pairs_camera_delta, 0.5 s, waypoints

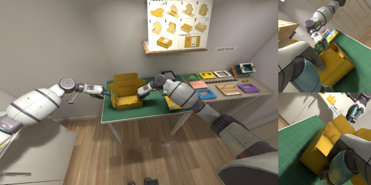R 16 44 823, -17 47 87, -97 9 -24, 0, tips 21 46 152, 25 70 153, 9 55 78. L -266 31 737, 30 39 87, -94 28 19, 32, tips 21 -22 153, 22 -94 155, 8 -54 93. Base. Head -9 49. Camera 687, 0 -66 -75

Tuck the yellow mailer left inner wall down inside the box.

R: position x=-1 y=+5 z=+6 rotation rx=-0.3 ry=+0.0 rz=-0.1 thumb thumb_x=+5 thumb_y=+13 thumb_z=-4 index index_x=+2 index_y=-13 index_z=-5 middle middle_x=+0 middle_y=+0 middle_z=+0 | L: position x=+65 y=-7 z=+9 rotation rx=-1.0 ry=-5.1 rz=+2.7 grip=-1 thumb thumb_x=+0 thumb_y=+0 thumb_z=+0 index index_x=+0 index_y=+1 index_z=+0 middle middle_x=+0 middle_y=+0 middle_z=+0 | base forward=+0 left=+0 turn_left=+0.0 | head pan=-0.1 tilt=+0.0
